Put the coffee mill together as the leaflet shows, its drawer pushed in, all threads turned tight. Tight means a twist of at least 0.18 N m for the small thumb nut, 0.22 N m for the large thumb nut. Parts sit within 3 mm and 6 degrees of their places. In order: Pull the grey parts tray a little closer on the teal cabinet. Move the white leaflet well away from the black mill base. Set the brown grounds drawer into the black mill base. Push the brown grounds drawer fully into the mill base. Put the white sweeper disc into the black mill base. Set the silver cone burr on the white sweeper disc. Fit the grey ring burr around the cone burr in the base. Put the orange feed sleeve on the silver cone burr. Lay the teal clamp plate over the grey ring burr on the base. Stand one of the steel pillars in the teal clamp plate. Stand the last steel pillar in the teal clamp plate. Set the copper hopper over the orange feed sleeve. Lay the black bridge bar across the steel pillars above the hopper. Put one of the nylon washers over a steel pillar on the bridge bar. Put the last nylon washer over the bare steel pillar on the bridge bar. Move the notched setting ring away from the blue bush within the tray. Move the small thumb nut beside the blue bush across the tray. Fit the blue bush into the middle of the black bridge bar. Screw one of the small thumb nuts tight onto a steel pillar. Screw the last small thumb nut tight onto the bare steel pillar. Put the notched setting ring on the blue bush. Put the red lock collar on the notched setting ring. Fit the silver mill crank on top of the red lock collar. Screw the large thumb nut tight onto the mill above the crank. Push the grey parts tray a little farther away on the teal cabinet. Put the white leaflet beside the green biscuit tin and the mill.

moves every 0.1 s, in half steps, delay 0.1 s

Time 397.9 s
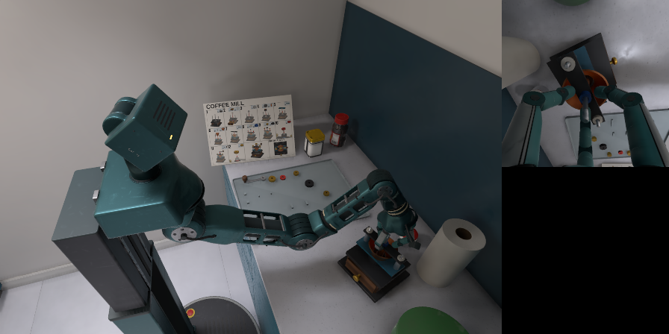C543 R601703378499600501407499536034t500473652i521512653m479512652e534686377

R498420508500498500500
R491410522500494500500
R480432549500488500500
R467474577498480500500
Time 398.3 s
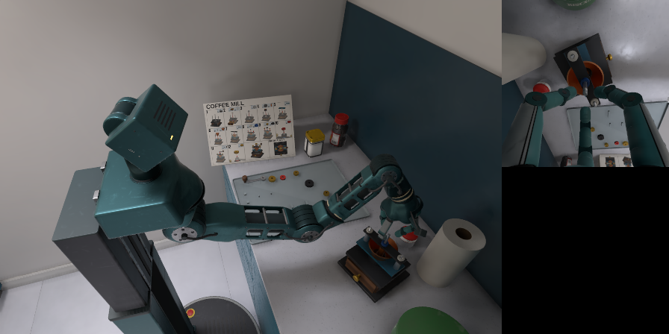C543 R601688380499600501406499535033t500475652i521512653m478513653e538676379

R459508595498476500500
R457524599500476500500
R457530597502476500500
R457532593500476500500
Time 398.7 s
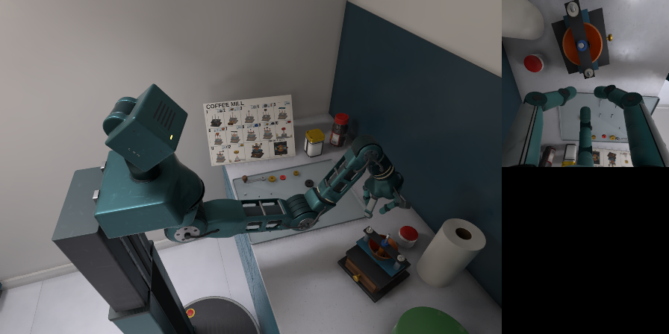C543 R592686399500600500402500519033t500475652i521512653m478513653e534679390

R457534593500476500500
R457538593500476502500
R459540593500476502500
R459540593502476500500
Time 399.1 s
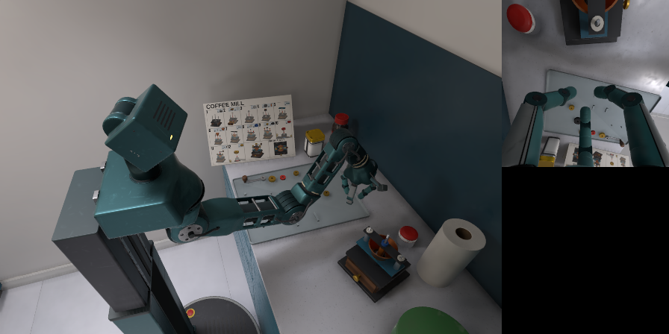C543 R583694420500600500400500501033t500475652i521512653m478513653e527686401

R457538591502478500500
R457538591500478500500
R457540591500478500500
R457542591502478500500
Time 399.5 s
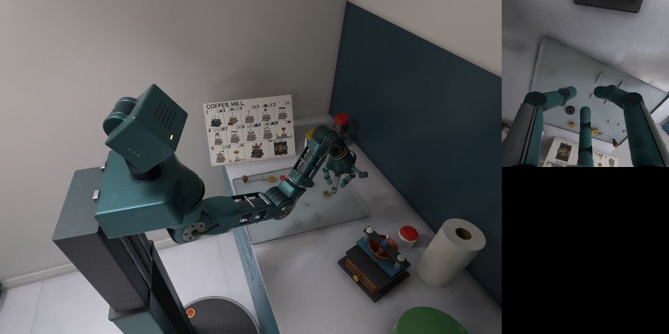C543 R574703440500600499401500483033t500475652i521512653m478513653e518692410

R459542591502478500500
R459542591502476500500
R457542591500476500500
R457544589500478500500
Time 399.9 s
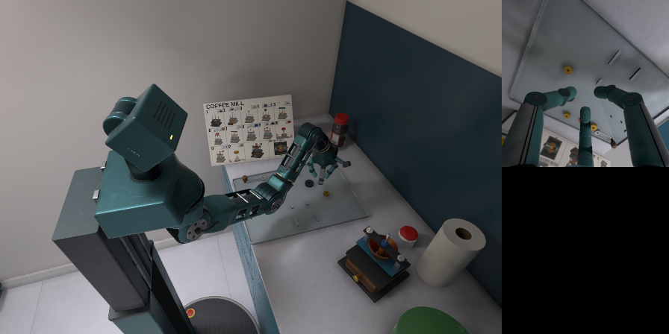C543 R565712460500600500406500466033t500475652i521512653m478513653e510694418

R459544589502478500500
R459546589502476500500
R459548589502478500500
R461554585502478500500
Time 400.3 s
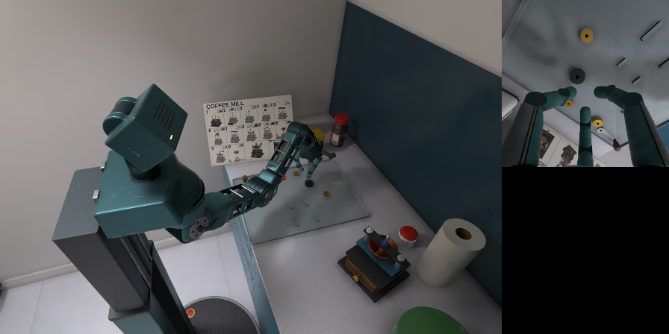C543 R555722480499600499413499450033t500475652i521512653m478513653e503693425

R468554569502482498500
R480548549502486498500
R489534526
R496514510
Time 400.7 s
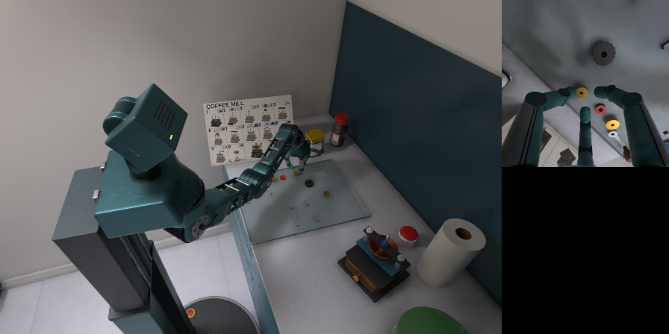C543 R548734495500600499421499439033t500475652i521512653m478513653e499689431

R500502502502500500500
hold
hold
R504506500
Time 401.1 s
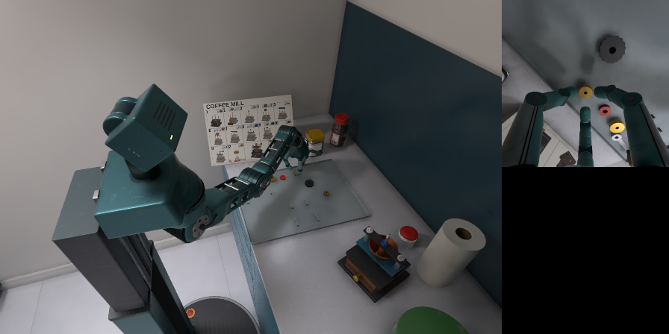C543 R547736497500600500422500438033t500475652i521512653m478513653e498689431

R504512500502500498500
R502516500
R500520500
R500520500
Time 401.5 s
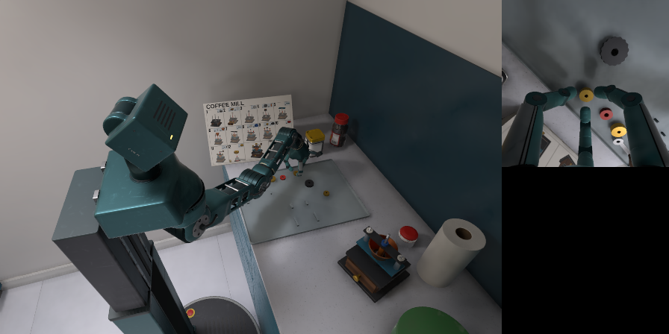C543 R548738497501600501422501438033t500475652i521512653m478513653e498690431

R500518498
R500510498
hold
hold
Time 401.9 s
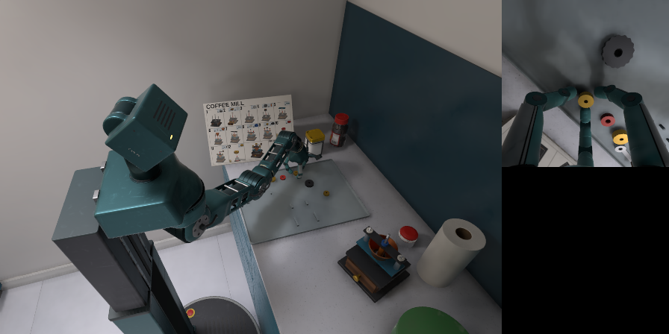C543 R548741497500600501422501438033t500475652i521512653m478513653e498691430

Rt500503500i497498500m503498500
Rt500505500i495497500m505497500
R500500500t500505500
Rt500505500i495497500m505497500
Rt500505500i499499499m501499499
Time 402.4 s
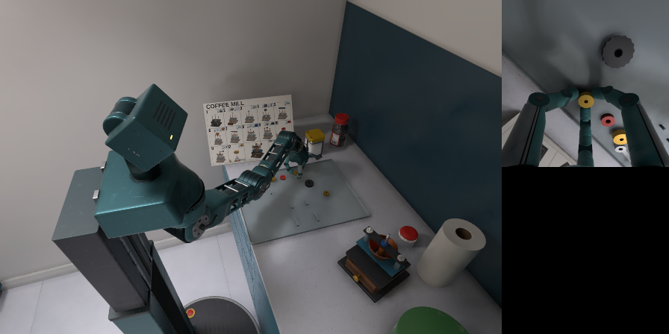C543 R548741497501600501422501438025t500479652i518510653m482511653e498691430

Rt500505500
Rt500505498i491495496m509495496
Rt500510494i483490491m517490491
Rt500514491i477487486m523487487
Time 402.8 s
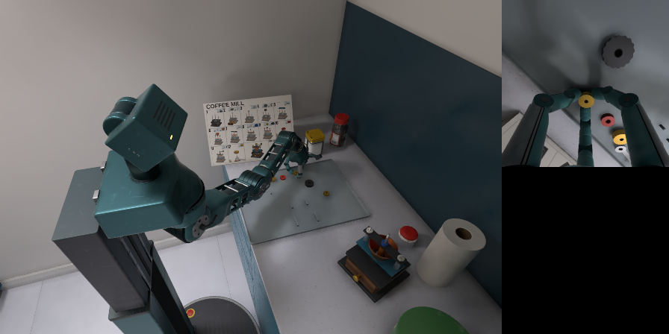C543 R548741497501600501422501438022t500483653i517510653m482510652e498691430

R500500500i478488487m521488488
Rt500514493
hold
hold
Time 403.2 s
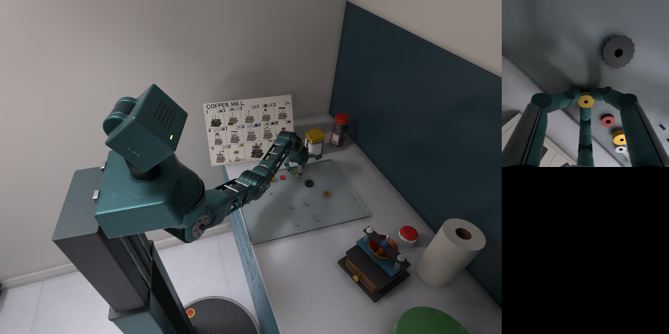C543 R548742497501600501422501438019t500483651i516509652m484509652e498691430

hold
R500496500
R500482500
R502466496
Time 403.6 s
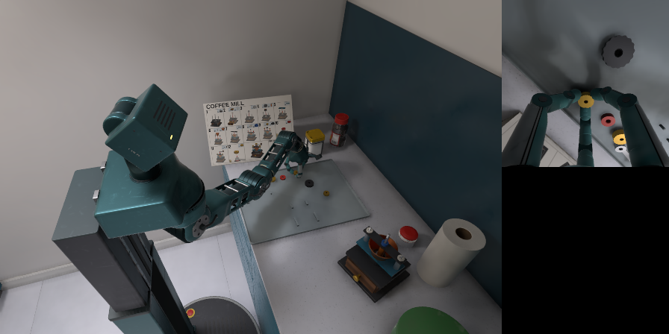C543 R548741497501600501422501438019t500483651i516509652m484509652e498691430

R509446480500504500500
R521432459500510502500
R530432437500516502500
R537440421498520500500
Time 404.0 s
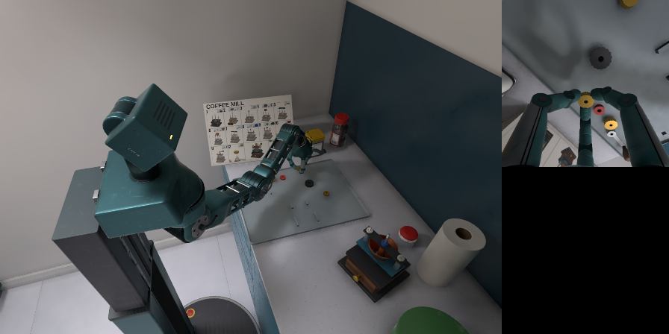C543 R551728491500600501419501442019t500483651i516509652m484509652e500691429

R543448413498522500500
R545452410498522502500
R545454408498522502500
R545454408498524500500
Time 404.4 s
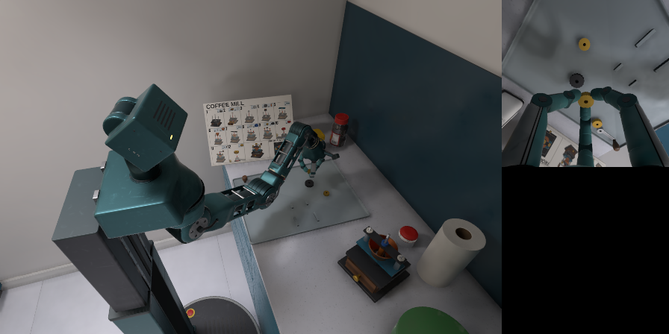C543 R560717472500600501410501456019t500483651i516509652m484509652e506694423

R545456408498524500500
R545458408498522500500
R545458408498522502500i479489488m521489488
R545458406500522502500i479489488m521489488
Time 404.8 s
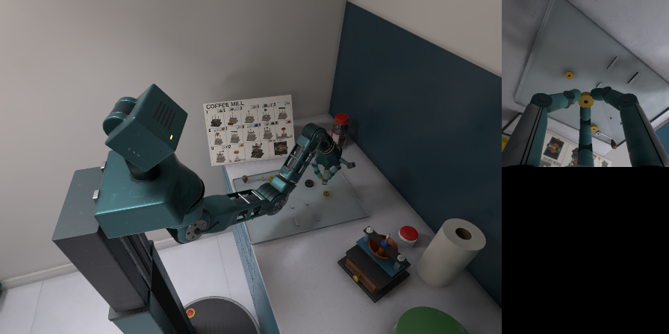C543 R570708452500600500404501472019t500483651i516509652m484509652e513693416

R545460406500522500500i479489488m521489488
R543460409498522500500i478489488m521489488
R543458409498522500500i478489488m521490488
R543462409500522500500i478489488m521490488
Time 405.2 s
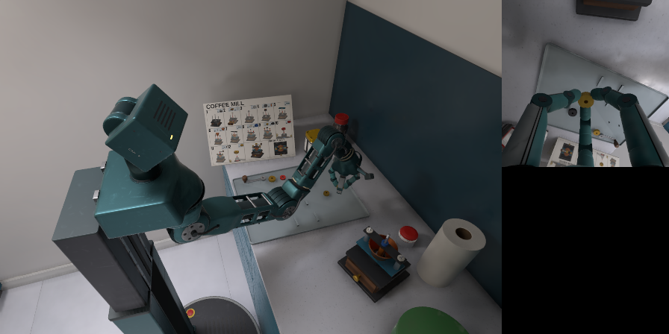C543 R580699432500600500401500489019t500483651i516509652m484509652e522689407

R545462408500522500500i478489487m521490488
R545462406498522500500i478489487m521490488
R545464406498522500500i478489487m521490488
R545466406500524500500i478489487m521490488
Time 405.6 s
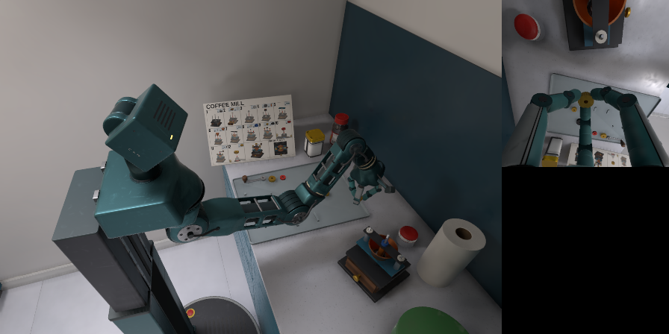C543 R589690411500600500400500505019t500483651i516509652m484509652e530683397

R545466404500524500500i478489487m521490488
R543470405500524498500i478489487m521490488
R543476405500524498500i478489487m521490488
R543484403498524500500i478489487m522490488
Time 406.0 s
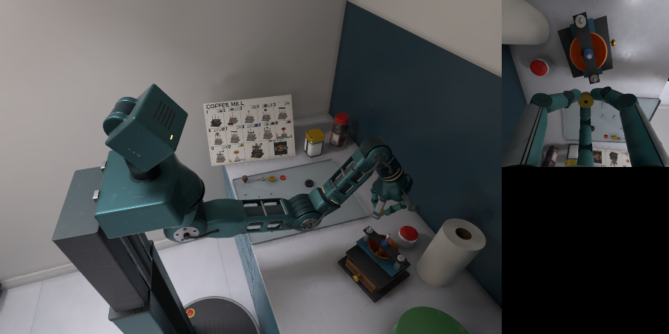C543 R599684391500600501403500524019t500483651i516509652m484509652e537675386

R543498401498524500500i478489487m522490488
R539512405500524498500i478489487m522490488
R530526427500518498500i478489487m522490488
R518530451500512498500i478489487m522490488
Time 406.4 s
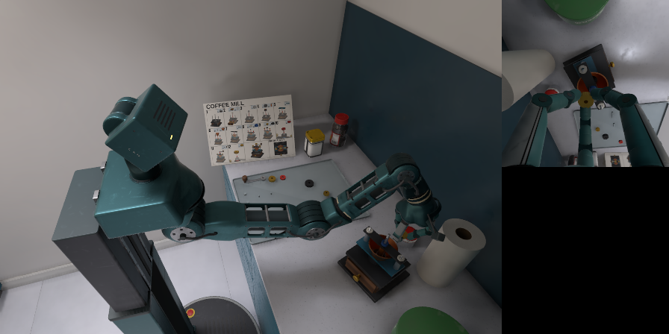C543 R608685370500600500409500540019t500483651i516509652m484509652e540668374

R507522476i478489487m522490488
R502508492498502498500i478489487m522490488
Ri478489487m522490488
R500500502i478489487m522490488
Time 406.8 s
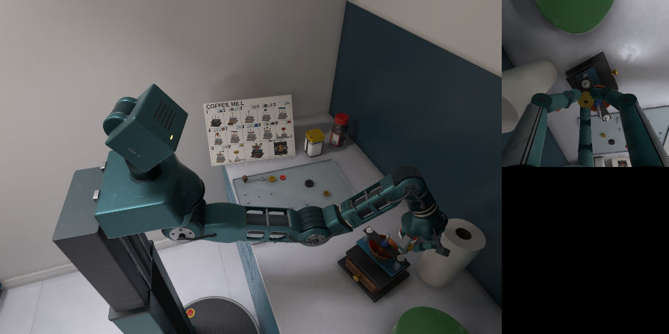C543 R610688365501600500410501544019t500483651i516509652m484509652e540670370

Ri478490487m522490488
Ri478490487m522490488
Ri478490487m522490488
Ri478490487m522490488
R500502500i478490487m522491488
R498518500i478490487m522491488
R498534500i478490487m522491488
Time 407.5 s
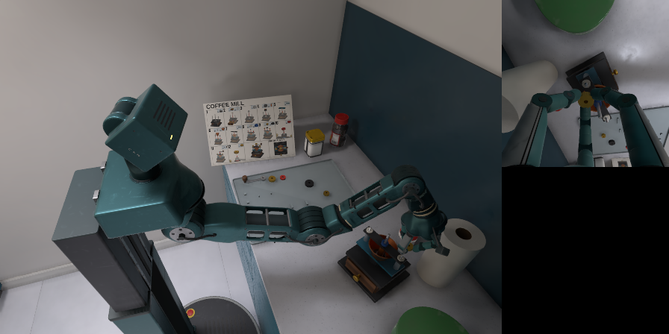C543 R610689365501600500410501544019t500483651i516509652m484509652e540670370

R500536500i478490487m522491488
R500530500i478490487m522491488
R500522500i478490487m522491488
R498518500i478490487m522491488
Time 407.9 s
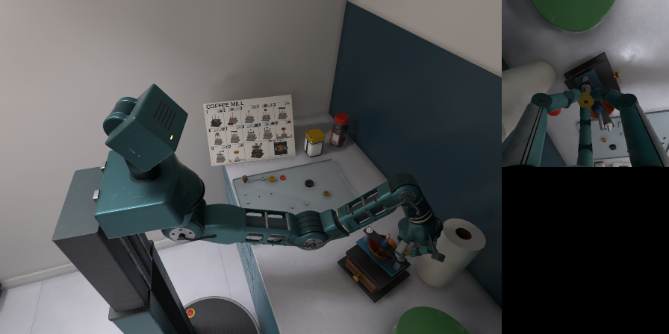C543 R610696365501600500410501544019t500483651i516509652m484509652e539675370

R500514500i478490487m522491488
R500514500i478490487m522491488
R500514500i478490487m522491488
R500514500i478490487m522491488
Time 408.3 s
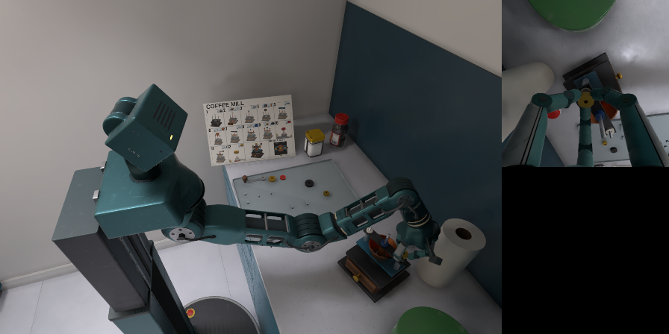C543 R610699365501600500410501544019t500483651i516509652m484509652e538678370

Ri478490487m522491488
Ri478490487m522491488
Ri478490487m522491488
Ri478490487m522491488
R500502500500508502500i478490487m522491488
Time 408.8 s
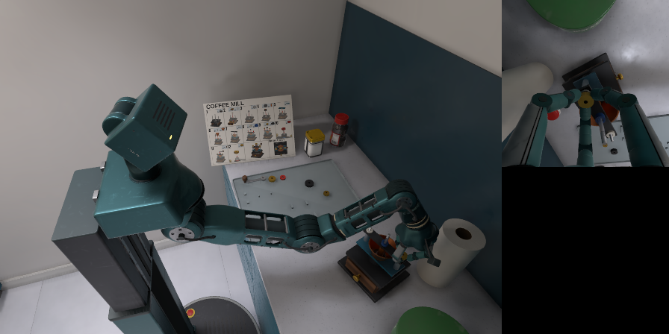C543 R610701365501600500410501544019t500483651i516509652m484509652e538679370

R500504500500540502500i478490487m522491488
R500504502500574500500i478490487m522491488
R500502502500590500500i478490488m522491488
R500502502500588500500i478491488m522491488
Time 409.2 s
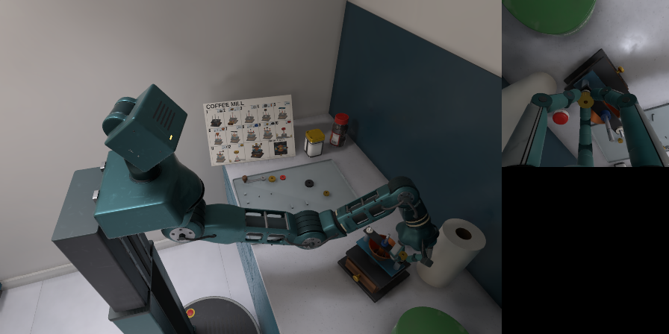C543 R609701365500600500426500568019t500483651i515509652m484509652e539675372

R502502500498556500500i478491488m522491488
Ri478491487m522491488
Ri478490487m522491488
R502502500500500500500i478491487m522491488
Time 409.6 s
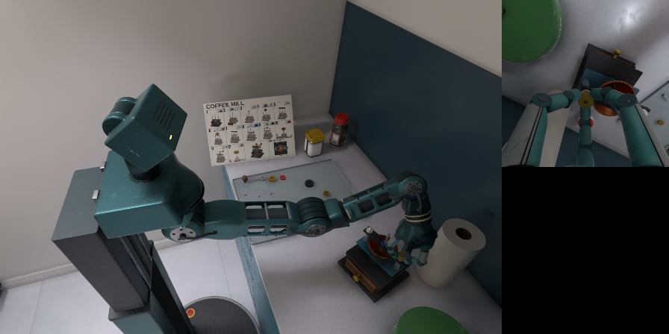C543 R609701365500600500460501592019t500483651i516509652m484509652e541666375

Rt500510495i483493491m517493492
Rt500504499i494497498m506498498
R502504502500498500500t500499500i501500500m499500500
Rt500499500
R500504502500494500500t500498500i501501500m498501500
R500502500500476500500t500498500i501501500m498501500
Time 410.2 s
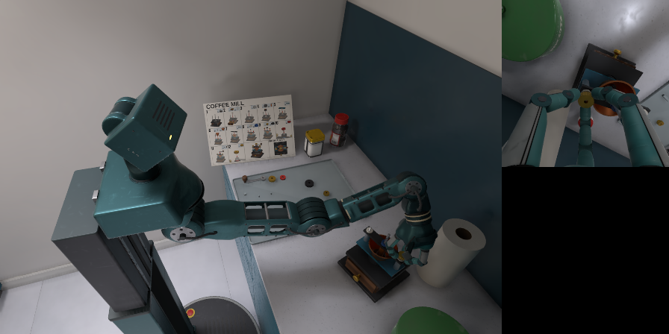C543 R609701365500600500460500591022t500481652i518510653m483510652e541666375

R500500500500456500500t500496500i503502500m496502500
R500500500500446500500t500497499i503502499
R498500502500448500500m498501500
R493500522500468500500t500499500i501501500
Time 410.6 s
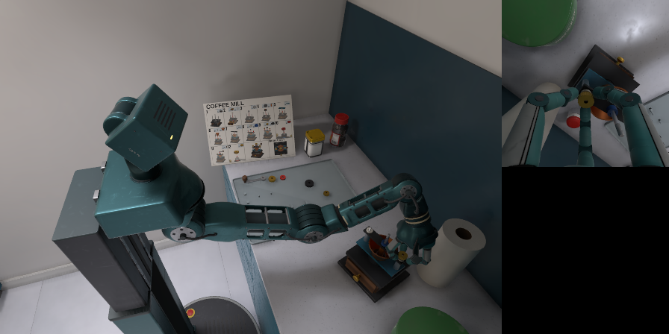C543 R610701365500600500436500577029t500478652i520512653m480512652e539673374

R487500540502488502500t500499501
R491500528t500500501
R494502504t500504499
R490502488t500506498
